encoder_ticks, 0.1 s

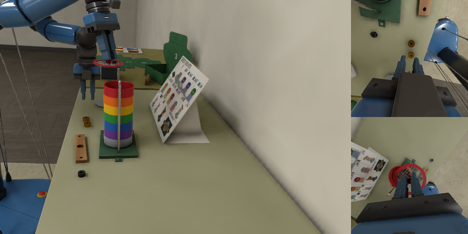R joints -25 24 96 -13 -104 -145, 582 -39 326, 33 -9 -94, -26 -97 0, 14. L joints -19 -2 95 0 -93 -41, 405 102 121, 0 0 -100, -87 -50 0, 22. Torso joints 825. Base. Camera 1046 -815 513, -27 88 -38, 94 33 9
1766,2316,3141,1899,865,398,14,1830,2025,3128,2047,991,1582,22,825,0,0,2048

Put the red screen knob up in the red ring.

1741,2323,3063,1897,931,432,0,1831,2025,3128,2047,991,1581,22,825,0,0,2048
